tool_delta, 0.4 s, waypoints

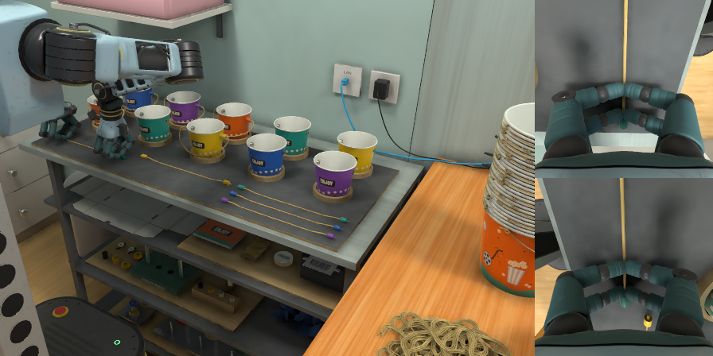R -438 703 1343, -8 100 4, 53 0 85, 0, tips 19 -4 111, 19 7 111, -19 7 110, -19 -6 110. L -625 703 1455, 7 100 -4, -50 0 -87, 0, tips 19 5 110, 19 -6 111, -19 -7 109, -19 7 109. Base. Camera 707, 0 50 87, 100 -1 0

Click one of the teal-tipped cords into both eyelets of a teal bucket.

R503497476500500500500t500504497i500494496m500496498r500505497 L503503475500500500500t500497498i500505497m500504498r500496498 B500500500
